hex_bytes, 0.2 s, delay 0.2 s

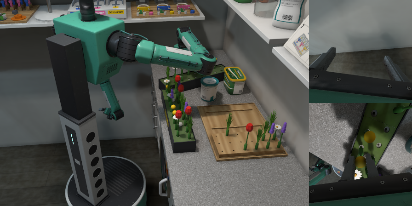R 168 871 1736, -1 100 -1, 82 0 -58, 24. L -396 1353 1864, -54 44 72, 75 64 16, 110. Base. Camera 1939, -1 56 83, 100 2 0

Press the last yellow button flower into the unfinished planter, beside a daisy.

7FB7FC88D800800800FFF800800800800800800000800800800
